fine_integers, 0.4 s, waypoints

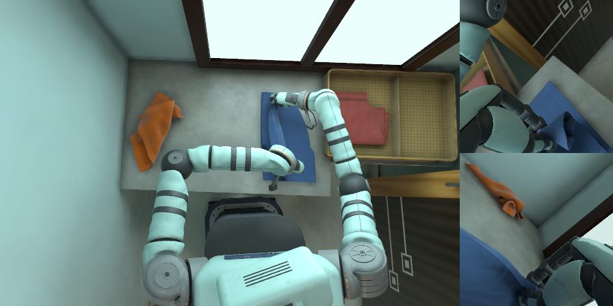R 577 -107 803, 13 35 -93, 33 87 37, 0, tips 13 28 104, 18 40 105, 3 40 106. L 331 -132 844, 2 21 -98, 6 98 21, 0, tips 13 -32 105, 18 -44 106, 3 -44 105. Base. Camera 268 73 1989, 11 -1 -99, -6 -100 0
57710,-10738,80261,5388,29711,5740,0,1305,2844,10448,1808,3971,10472,312,4038,10634,33141,-13167,84416,1026,31139,3301,0,1312,-3196,10536,1810,-4393,10604,346,-4404,10521,0,0,0

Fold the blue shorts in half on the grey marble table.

58019,-8572,81875,5758,29840,5042,0,1772,6337,8627,1371,1722,9053,487,2651,9777,33634,-9426,87980,254,31242,2918,0,1748,-6874,8440,1477,-1857,9203,423,-3255,9874,-4,0,-1
